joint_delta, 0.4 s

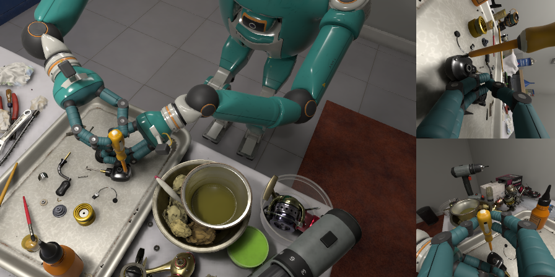R joints 141 47 -128 43 -146 -54 2, 791 -42 902, 33 90 -29, 92 -38 -12, 17, tips 0 -19 145, 12 15 146, -12 17 146. L joints 93 21 -27 74 -149 48 -8, 775 -88 781, 73 -56 -39, 10 -47 88, 0, tips 0 7 145, 12 -1 145, -12 -1 146. Torso joints 231. Camera 1026 223 1375, -55 -20 -81, -46 88 9

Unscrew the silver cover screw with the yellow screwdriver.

R570566502721531757461485t500519492i500486495m500485494 L498500500497501496499500t500497499i500498500m500500500
